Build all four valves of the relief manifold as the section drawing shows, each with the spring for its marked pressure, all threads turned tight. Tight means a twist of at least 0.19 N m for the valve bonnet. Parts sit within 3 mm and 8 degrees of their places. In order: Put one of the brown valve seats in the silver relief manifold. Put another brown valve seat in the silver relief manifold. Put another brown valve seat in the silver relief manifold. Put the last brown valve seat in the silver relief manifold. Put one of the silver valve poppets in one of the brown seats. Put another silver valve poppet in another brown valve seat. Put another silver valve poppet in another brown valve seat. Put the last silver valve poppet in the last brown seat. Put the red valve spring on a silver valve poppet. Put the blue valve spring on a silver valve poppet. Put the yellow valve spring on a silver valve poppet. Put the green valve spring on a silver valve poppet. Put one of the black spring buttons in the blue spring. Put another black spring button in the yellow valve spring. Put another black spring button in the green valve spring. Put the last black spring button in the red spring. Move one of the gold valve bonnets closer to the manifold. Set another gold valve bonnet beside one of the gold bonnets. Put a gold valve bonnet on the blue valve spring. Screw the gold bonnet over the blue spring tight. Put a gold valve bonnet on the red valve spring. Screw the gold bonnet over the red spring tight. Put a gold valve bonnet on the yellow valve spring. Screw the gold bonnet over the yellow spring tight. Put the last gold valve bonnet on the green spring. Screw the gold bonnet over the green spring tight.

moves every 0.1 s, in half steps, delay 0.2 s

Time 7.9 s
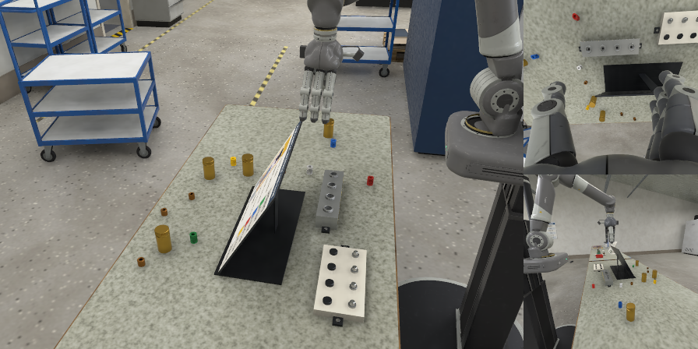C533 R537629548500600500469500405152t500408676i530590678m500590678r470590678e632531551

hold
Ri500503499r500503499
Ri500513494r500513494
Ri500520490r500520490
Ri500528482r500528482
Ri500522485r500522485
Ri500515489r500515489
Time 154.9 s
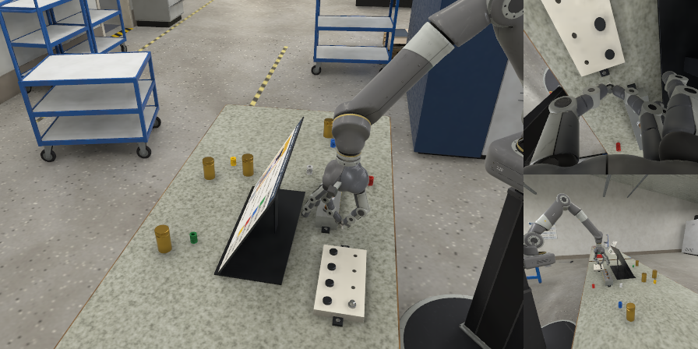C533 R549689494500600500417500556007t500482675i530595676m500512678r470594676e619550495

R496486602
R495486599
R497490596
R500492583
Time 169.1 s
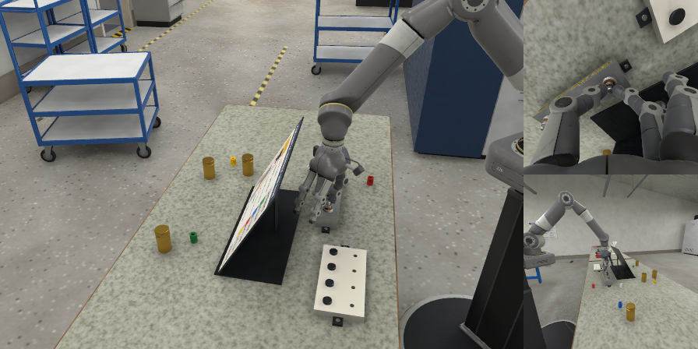C533 R543694522500600500424499435007t500483675i530595676m500513678r470597676e613555522

Rt500499500m500501500
Rt500498500m500502500
Rt500496500m500503500
Rt500495500m500504500
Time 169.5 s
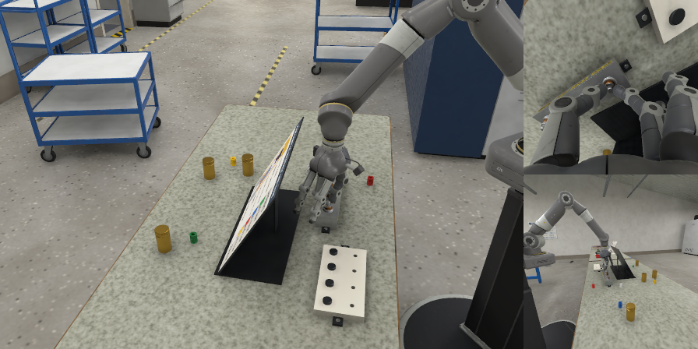C533 R543694522499600500424499435009t500482676i530595676m500514678r470597676e613555522

Rt500489500i500514492m500511500r500513492
Rt500492500i500517491r500520487
Rt500494500i500517490m500508500r500520487
Ri500516489r500515489
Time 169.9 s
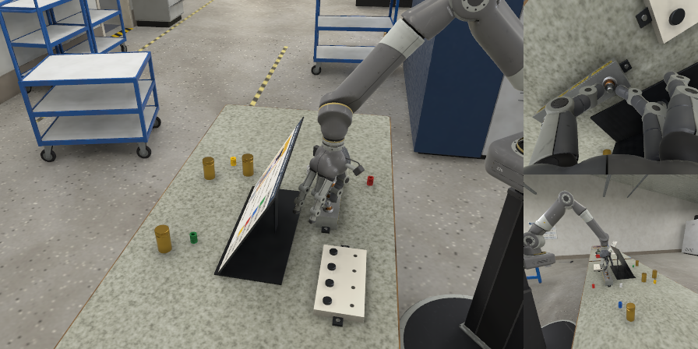C533 R543694522499600500424499435023t500475676i530601674m500521678r470603673e613555522

Ri500513490r500510492
Ri500511491m500501500
R500498500r500504497
R500486500
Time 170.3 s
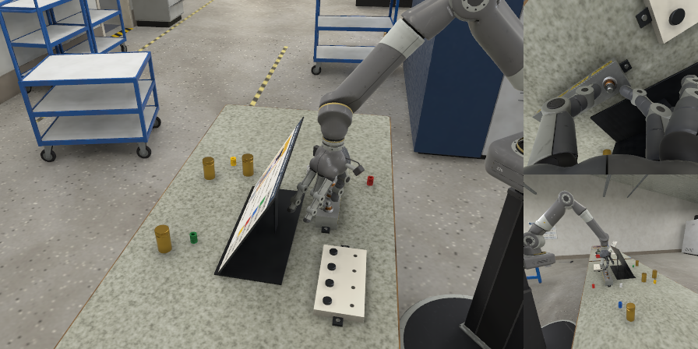C533 R543694522499600500424499435032t500471676i530620661m500526678r470622659e613555522

R502472501
R508460510
R518454520500496500500
R534454541500492500500
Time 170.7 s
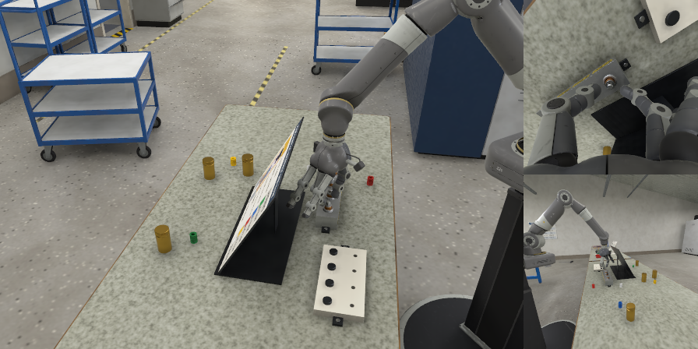C533 R543691522499600500424499435033t500471676i530624657m500527678r470625657e615553522

R552460561500488500500
R565472575499482497500
R569482580499480497500
R568496582501480498500
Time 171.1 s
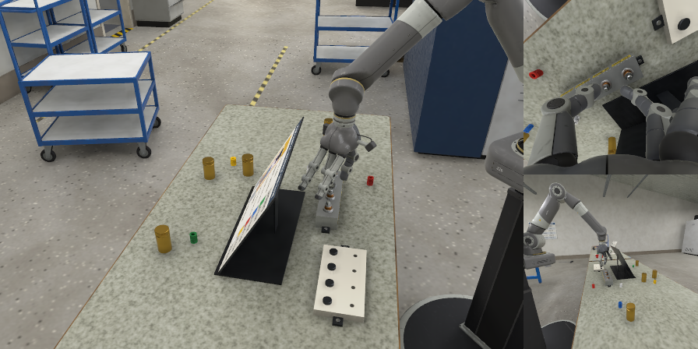C533 R552681533499600500430499429033t500471676i530624657m500527678r470625657e624546525

R571510581501480498500
R569522580501480498500
R565530578500480500500
R565540575500480500500
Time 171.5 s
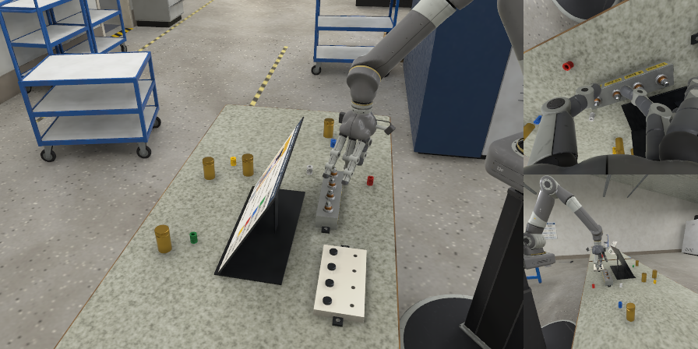C533 R568681551500600500442499418033t500471676i530624657m500527678r470625657e634541532

R561544571501484498500
R546542555501488498500
R533538538500492500500
R519528523502496501500
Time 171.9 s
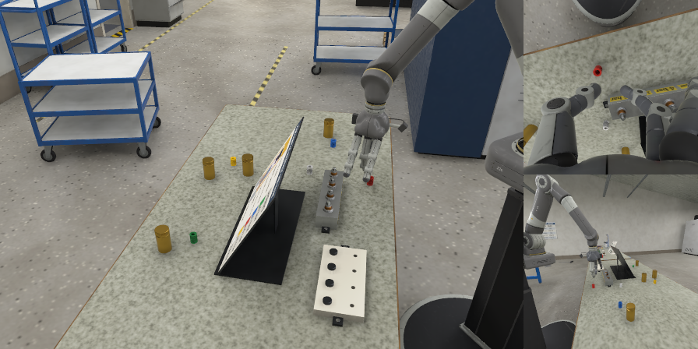C533 R581690568500600499454499411033t500471676i530624657m500527678r470625657e637542542

R510520511
R504514505
R502508501
hold
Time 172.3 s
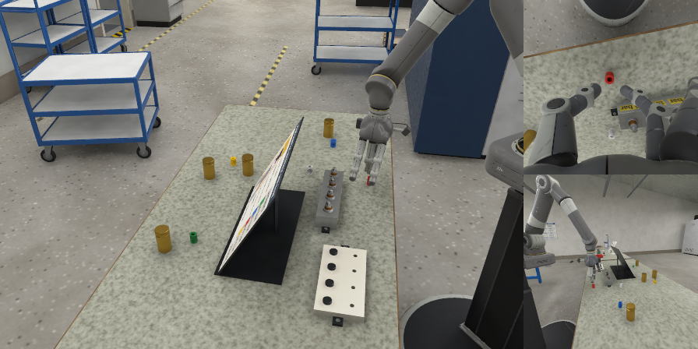C533 R585695572499600499457499410033t500471676i530624657m500527678r470625657e636545547

R500500500
hold
hold
R500510500
R501518498
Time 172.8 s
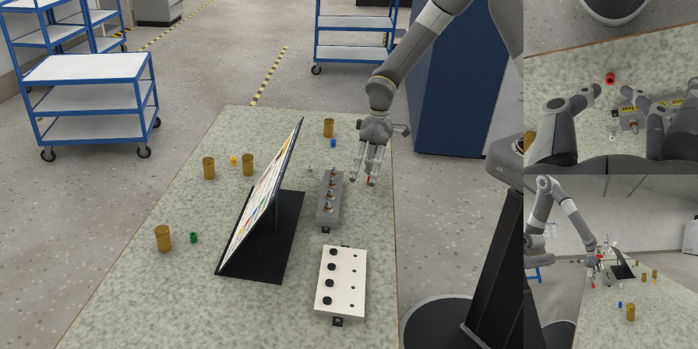C533 R585696572500600500457500410033t500471676i530624657m500527678r470625657e635546547

R501526498
R500532500
R500532500
R500528500
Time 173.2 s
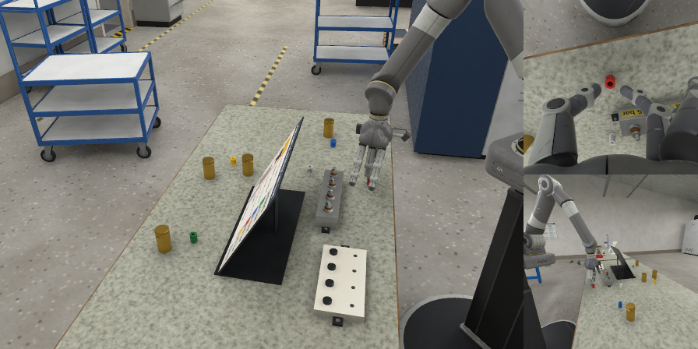C533 R585701572500600500457500410033t500471676i530624657m500527678r470625657e633548549

R500520500
R500514500
R500508500
R500506500
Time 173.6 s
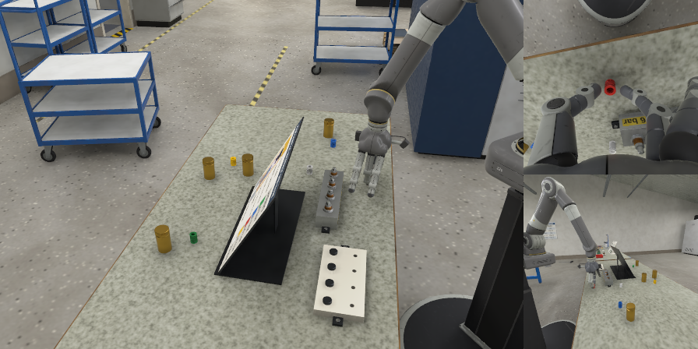C533 R585707572500600500457500410033t500471676i530624657m500527678r470625657e629551551

hold
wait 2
Rt500505500m500495500
hold
Rm500495500
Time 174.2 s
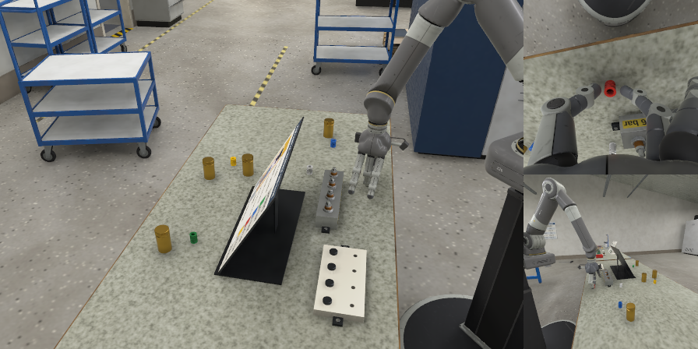C533 R585708572500600500457500410033t500471676i530624657m500527678r470625657e628552551

Rt500505500m500494500
Rt500505500m500495500
Rm500495500
Rt500501500m500498499
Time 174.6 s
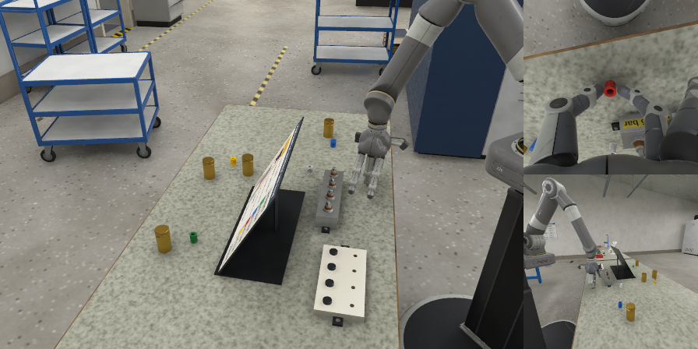C533 R585708572499600500457500410022t500476676i530624657m500522678r470625657e628552551

Rt500502499i500499501m500494498r500499501
Rt500505498i500493506m500490496r500496504
Rt500507497m500488495r500491507
R501492498i500492506r500491507
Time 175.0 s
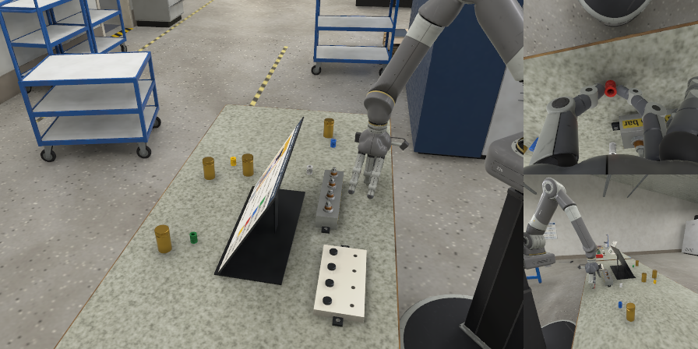C533 R585708572499600500457500410018t500478676i530624657m500519678r470624657e628552551

R501480498t500508497i500492506m500488496r500492506
R493464491i500492506r500492506
R483448478i500492505r500492505
R471440459499502497500i500492505r500492505
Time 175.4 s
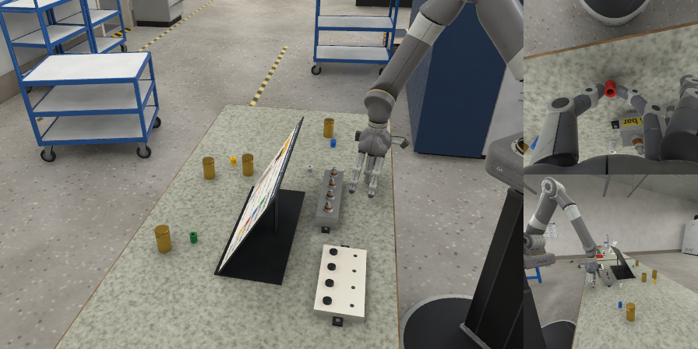C533 R585706572499600500457500410016t500479675i530615664m500518678r470615665e629551551

R457440442499504497500i500492505r500492505
R445444433500504500500i500492505r500492505
R439448429500506500500i500492505r500492504
R439452429500508500500
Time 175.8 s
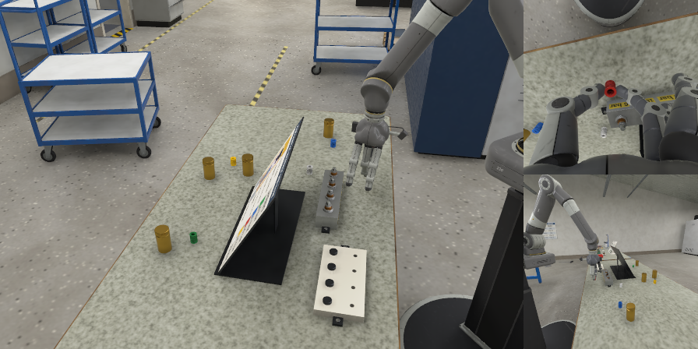C533 R579693564500600500455500411016t500479675i530606671m500518678r470606671e633545542

R436454427500510500500
R434462426498510499500r500496501
R432470427498510499500
R430480426500512500500
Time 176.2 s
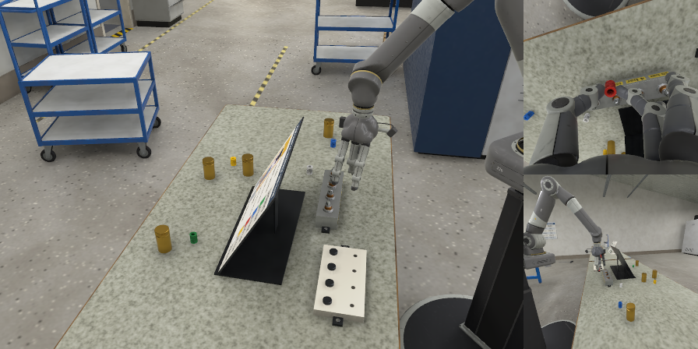C533 R565682548500600500450500413016t500479675i530599675m500518678r470598675e632542532

R433490425500512500500
R442502433499510502500
R456514449499506502500
R471518467499504502500
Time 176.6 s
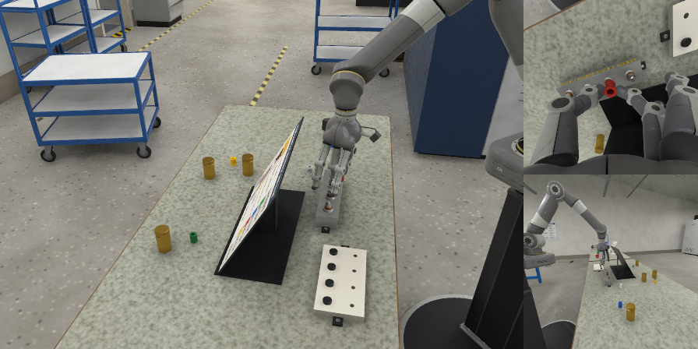C533 R550677531500600500442500418016t500479675i530598675m500518678r470594676e626545525

R484518484
R494514494
R499510497
R501506498
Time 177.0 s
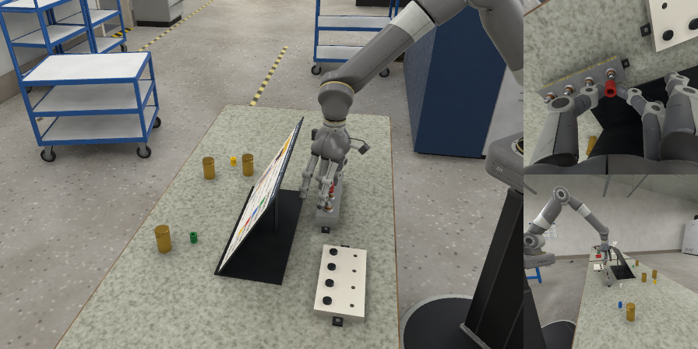C533 R543681523500600500439500421016t500479675i530598675m500518678r470594676e619549522

hold
hold
R499508502
R499516502
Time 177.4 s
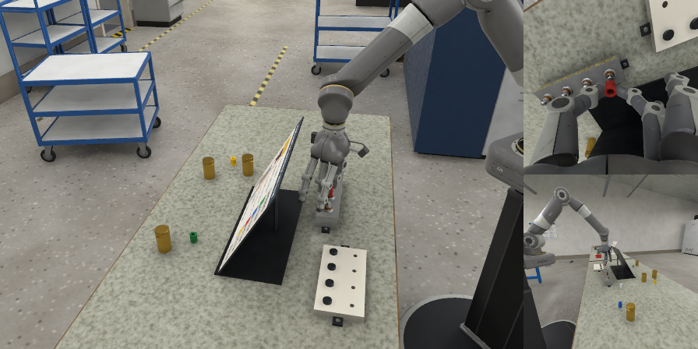C533 R543683522500600500439500420016t500479675i530598675m500518678r470594676e619550522

R500520500498500499500
R502520501497500501500
R502518501
R500516500
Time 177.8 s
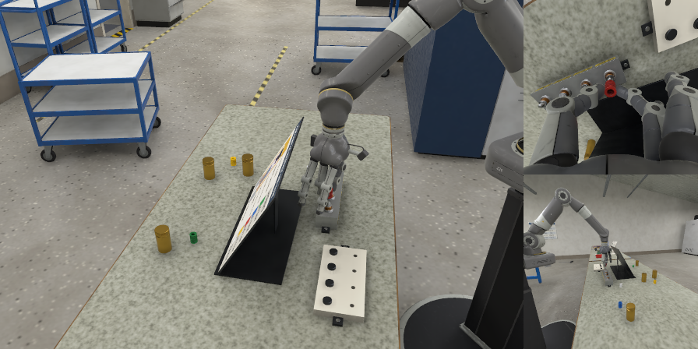C533 R543685523500600499439499420016t500479675i530598675m500518678r470594676e617551523

R500512500
R500510500
R500512500e493506508
R500514500
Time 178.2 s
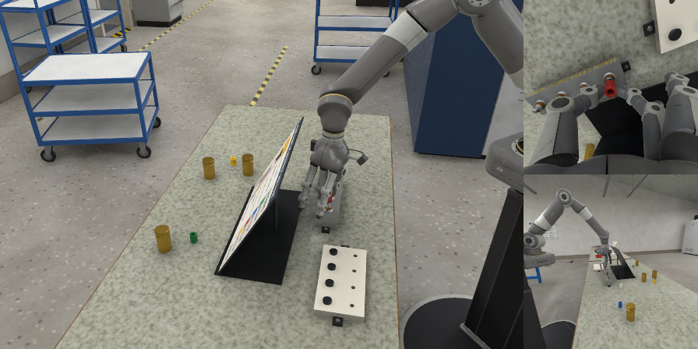C533 R543689523500600499440499420016t500479675i530598675m500518678r470594676e615552523

R500510500
hold
hold
hold
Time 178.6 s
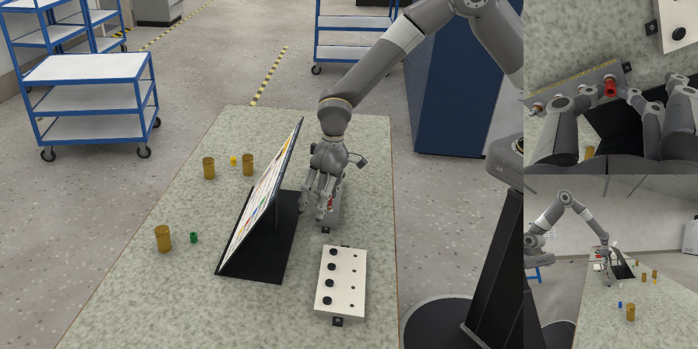C533 R543692523499600498439498420016t500479675i530598675m500518678r470594676e614554524

Rt500505498m500491497
Rt500502499m500497499
Rt500499500m500501500
Rt500498500m500502500
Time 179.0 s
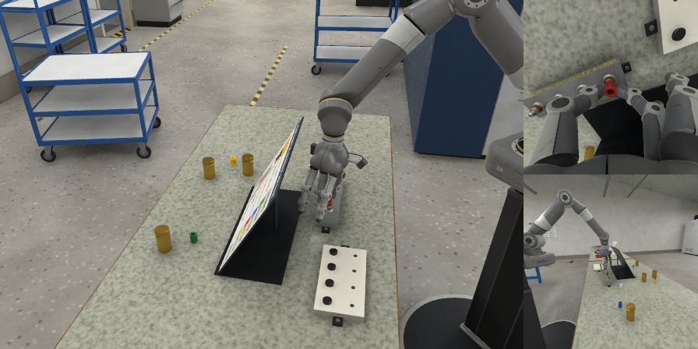C533 R543692523499600498440498420016t500479675i530598675m500518678r470594676e614554524

Rt500497500m500503500
Rt500496500m500504500
Rt500493500i500513492m500507500r500514493
Rt500495500i500519488r500520489
Ri500520487
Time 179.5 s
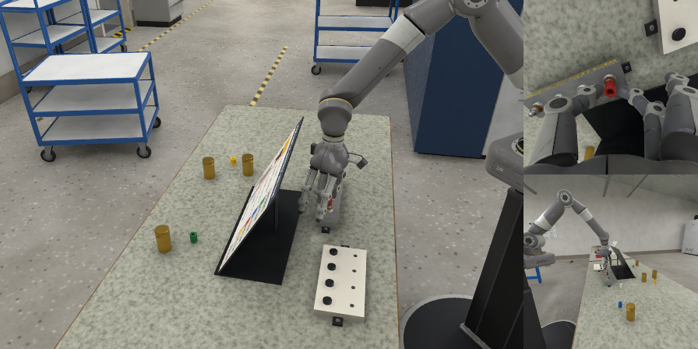C533 R543692523499600498440498420024t500475675i530598675m500522678r470594676e614554524

Ri500514490r500518488
R500498500i500509492
R500486500i500506495r500509493
R502472501i500504496r500504497
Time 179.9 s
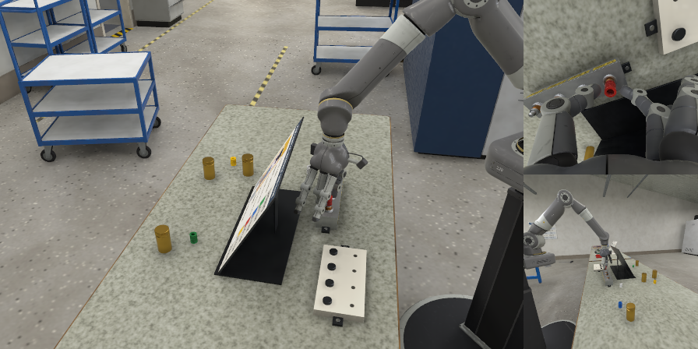C533 R543692523499600498440498420033t500471676i530619662m500527678r470615665e614554524

R501466503
R500466507i500504496
R506472525501502498500i500505496
R512476547501504498500
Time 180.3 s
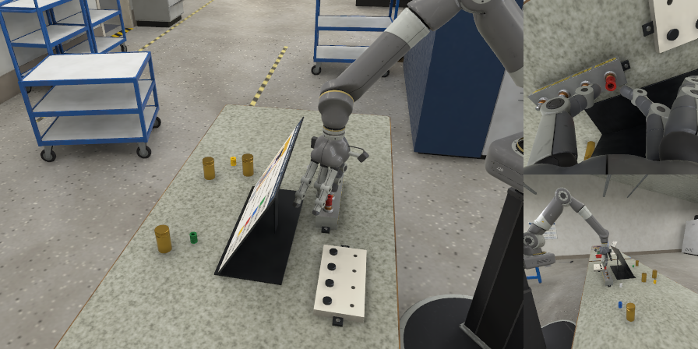C533 R543686523499600499440498420033t500471675i530621660m500527678r470624658e617551524

R516474572500508500500
R519474590500512500500i500501499
R523476599500516500500
R522480601500516500500
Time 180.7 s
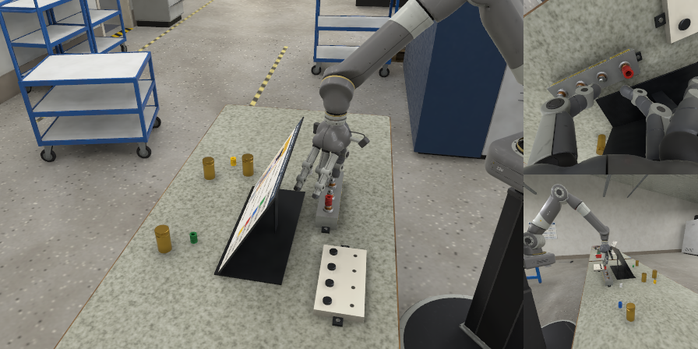C533 R546680535499600499436499423033t500471675i530625656m500527678r470624657e621548527

R521488603501518498500
R521498603501520498500
R520514600500520500500
R519526602500522500500
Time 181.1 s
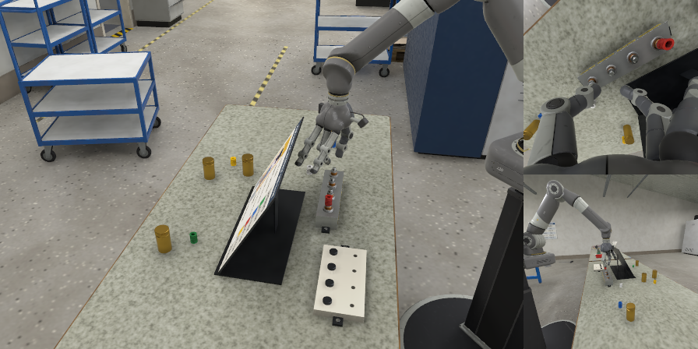C533 R550676558500600499426499432033t500471675i530625657m500527678r470624657e625547534

R517536601500522500500
R514540599500522500500
R514538599503520499500
R516532600503520499500
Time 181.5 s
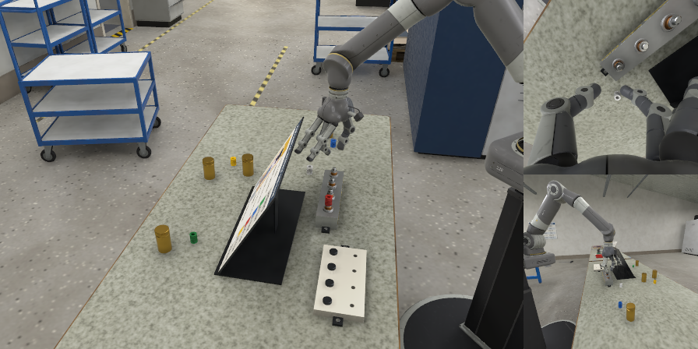C533 R554683581500600499416499446033t500471675i530625657m500527678r470624657e624551544

R516526600502520501500
R516524602502520501500
R517520605502520501500
R516518602502518501500
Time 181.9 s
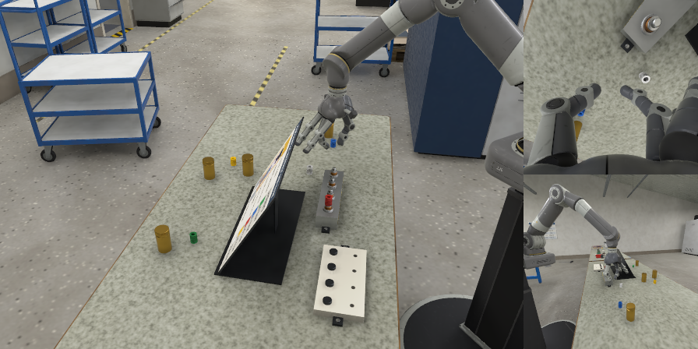C533 R557689603500600499409500459033t500471675i530625657m500527678r470624657e620560555

R517516601502516501500
R516516595502514501500
R512514579500510500500
R509512559500506500500
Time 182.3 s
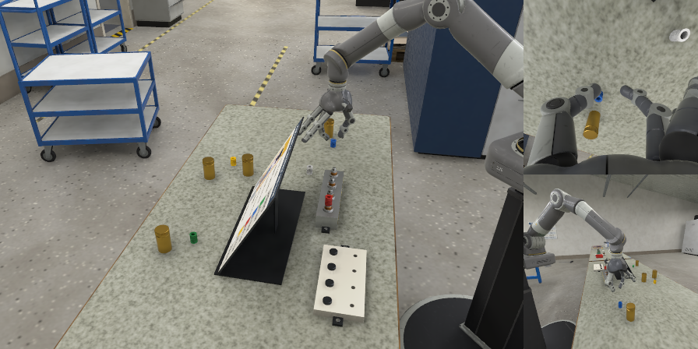C533 R561694626500600500404500472033t500471675i530625657m500527678r470624657e619570566

R507508539
R505504524
R501502514
R502504508
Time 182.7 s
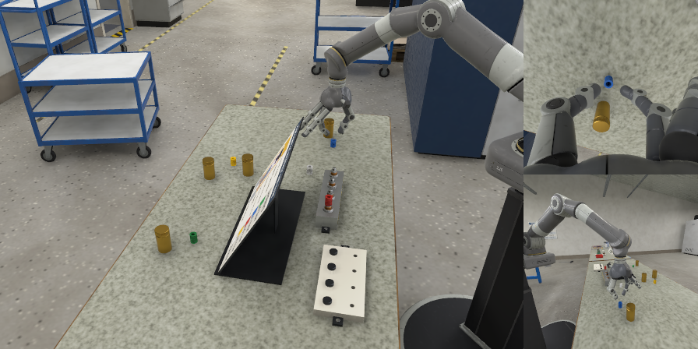C533 R562696637501600499403500476033t500471675i530625657m500527678r470624657e619578573

hold
R500500500
hold
hold
R500508500
